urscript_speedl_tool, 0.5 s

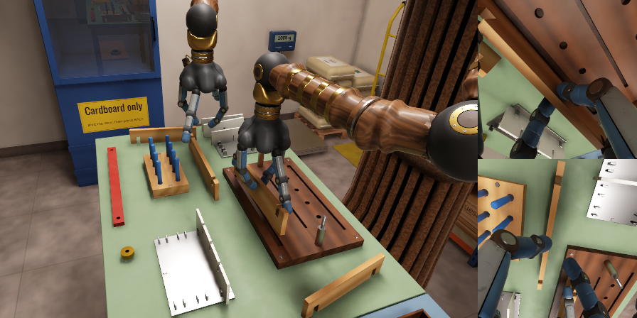R -83 468 942, 1 100 0, 97 0 -23, 28, tips 0 -24 179, 146 0 157, 0 24 179, -146 0 157. L 74 526 722, -4 99 -10, 88 8 47, 5, tips 0 12 177, 121 0 175, 0 -13 178, -128 0 172. Base. Camera 1475, 3 53 84, 100 -5 0

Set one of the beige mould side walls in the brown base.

speedl(in_tool([-0.061, 0.010, 0.098, -0.01, 0.01, -0.70]), a=5) # right
rq_move(218) # right
set_thumb([0.000, 0.000, 0.000]) # right
set_index([0.000, 0.000, 0.000]) # right
set_middle([0.000, 0.000, 0.000]) # right
set_ring([0.000, 0.000, 0.000]) # right
speedl(in_tool([0.000, 0.000, 0.000, 0.00, 0.00, 0.00]), a=5) # left
rq_move(255) # left
set_thumb([0.000, 0.000, 0.000]) # left
set_index([0.000, 0.000, 0.000]) # left
set_middle([0.000, 0.000, 0.000]) # left
set_ring([0.000, 0.000, 0.000]) # left
set_base([0.000, 0.000, 0.000])
